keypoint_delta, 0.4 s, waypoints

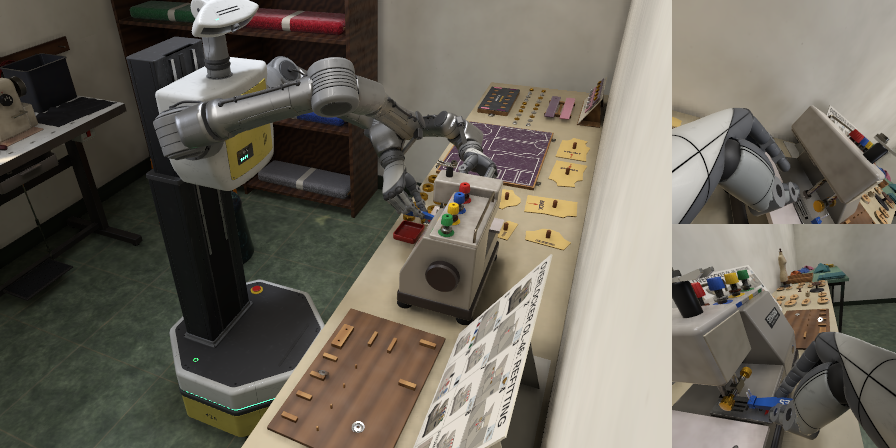R 183 766 1189, 58 73 -35, -49 -2 -87, 2, tips 16 35 134, 18 57 135, 7 49 68, -11 41 63. L 305 724 1240, -59 24 -77, -79 0 61, 7, tips 16 -34 134, 17 -67 135, 7 -47 80, -11 -43 71. Base. Camera 894, -2 55 83, 100 4 0

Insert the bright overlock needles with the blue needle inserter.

R507501487504499511509502519t507545476i508462476m500500500r500500500 L500500499496500504503500498t500500500i500499500m500500499r500500500 B500500500
